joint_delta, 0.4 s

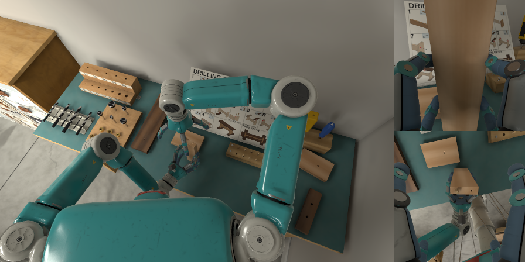R joints 105 45 -82 110 -70 83 77, 372 -87 319, 0 -1 -100, -99 -14 0, 126, tips 0 -83 117, 82 0 118, 0 81 118, -81 0 118. L joints 79 -1 -129 100 -28 -96 -90, 368 -96 122, 78 -62 0, -44 -56 70, 79, tips 0 47 123, 45 0 122, 0 -45 123, -48 0 123. Torso joints 569. Base. Camera 28 -166 1025, 44 4 -90, -4 -100 -7

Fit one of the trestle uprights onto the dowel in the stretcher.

R487434481284494532320500t500501500i500500500m500501500r500500500 L499499500499500500500485t500458485i441496462m508560461r554494474 B500500500
